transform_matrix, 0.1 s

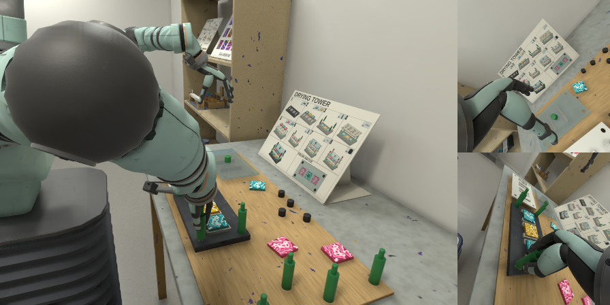R 376 -205 74, -4 4 -100, 60 80 1, 13, tips 13 26 105, 20 52 105, 6 53 105. L 524 121 272, 0 0 -100, -100 0 0, 81, tips 13 10 103, 18 -89 104, 3 -90 105. Base. Camera 228 -714 450, 35 86 -37, 93 -37 3
right matrix: -0.796 0.604 -0.042 0.376 0.602 0.797 0.040 -0.205 0.057 0.007 -0.998 0.074; gripper: 0.013; thumb: 0.013 0.026 0.105; index: 0.020 0.052 0.105; middle: 0.006 0.053 0.105
left matrix: 0.000 -1.000 -0.002 0.524 -1.000 0.000 0.001 0.121 -0.001 0.002 -1.000 0.272; gripper: 0.081; thumb: 0.013 0.010 0.103; index: 0.018 -0.089 0.104; middle: 0.003 -0.090 0.105
base: 0.000 0.000 0.000

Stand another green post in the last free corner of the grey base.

right matrix: -0.796 0.604 -0.041 0.375 0.603 0.797 0.040 -0.205 0.057 0.007 -0.998 0.069; gripper: 0.000; thumb: 0.014 0.037 0.102; index: 0.020 0.046 0.104; middle: 0.005 0.048 0.103
left matrix: 0.000 -1.000 -0.003 0.523 -1.000 0.000 0.001 0.121 -0.001 0.003 -1.000 0.272
